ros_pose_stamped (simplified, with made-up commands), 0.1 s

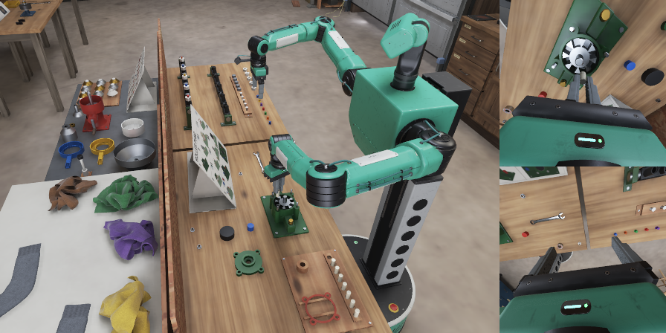R 437 -505 293, 0 0 -100, 0 -100 0, 110. L 472 -5 124, 0 0 -100, 93 37 0, 13. Base. Camera 818 1016 1083, -17 -76 -62, -98 22 1
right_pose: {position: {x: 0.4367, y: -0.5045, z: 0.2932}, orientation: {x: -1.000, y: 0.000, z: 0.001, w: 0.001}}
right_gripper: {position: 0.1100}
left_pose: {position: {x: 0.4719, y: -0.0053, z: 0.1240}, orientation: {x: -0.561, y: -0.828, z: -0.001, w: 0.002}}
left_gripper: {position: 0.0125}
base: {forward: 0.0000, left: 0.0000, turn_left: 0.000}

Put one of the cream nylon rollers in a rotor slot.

right_pose: {position: {x: 0.4364, y: -0.5037, z: 0.2937}, orientation: {x: -1.000, y: 0.000, z: 0.000, w: 0.000}}
left_pose: {position: {x: 0.4718, y: -0.0030, z: 0.1203}, orientation: {x: -0.557, y: -0.830, z: -0.001, w: 0.003}}
left_gripper: {position: 0.0000}
